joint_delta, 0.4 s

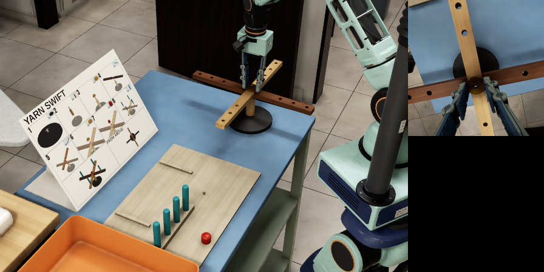R joints -19 39 -15 94 13 49 54, 555 81 150, -1 0 -100, 81 58 0, 32. Torso joints 404. Base. Camera -788 954 1191, 70 -36 -62, -46 -89 1

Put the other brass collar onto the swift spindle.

R500503500502502495502468 B500500500
